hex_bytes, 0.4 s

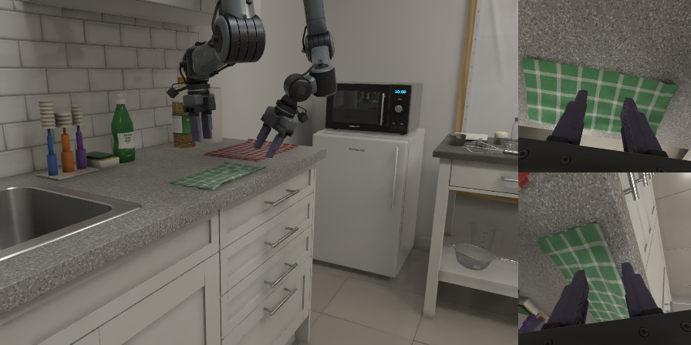R 18 237 1265, -45 89 9, 69 41 -60, 42. L -168 196 1257, 6 100 -3, 49 0 87, 42. Base. Camera 1220, 0 24 97, 100 -1 0

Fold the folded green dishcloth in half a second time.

65F8238346F285BC648CC8008008008008008008CB800800800
